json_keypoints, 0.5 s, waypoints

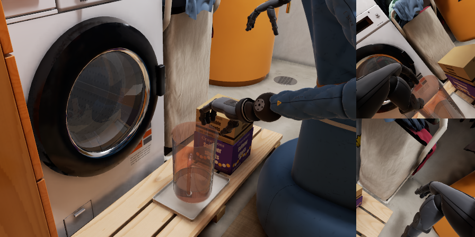R 494 -302 515, 0 0 -100, 100 0 0, 96, tips 17 -13 122, 29 106 123, 6 107 125, -18 107 121. L 367 249 371, 39 -9 -92, -90 19 -40, 38, tips 16 -20 123, 26 -74 125, 6 -74 124, -15 -74 121. Camera -51 1021 891, 51 -70 -50, -81 -59 1
{"right": {"points": [494.0, -302.0, 635.3, 435.9, -302.0, 515.3, 551.9, -302.0, 515.3], "thumb": [16.8, -12.7, 121.9], "index": [29.1, 106.0, 123.5], "middle": [5.6, 107.0, 124.6], "ring": [-18.0, 106.8, 121.1]}, "left": {"points": [320.7, 260.3, 481.0, 341.5, 254.6, 359.5, 393.2, 243.7, 382.5], "thumb": [16.5, -19.9, 123.3], "index": [26.0, -74.0, 124.7], "middle": [5.6, -74.1, 124.5], "ring": [-15.0, -73.9, 121.0]}}

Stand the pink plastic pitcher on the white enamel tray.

{"right": {"points": [493.9, -302.2, 635.2, 435.8, -302.3, 515.3, 551.8, -302.4, 515.2], "index": [29.1, 105.9, 123.5]}, "left": {"points": [316.8, 260.6, 489.6, 338.4, 255.6, 368.0, 391.0, 244.9, 392.1], "thumb": [16.6, -19.8, 123.4], "index": [25.8, -74.2, 124.7], "middle": [5.6, -74.0, 124.4], "ring": [-14.9, -74.5, 121.0]}}
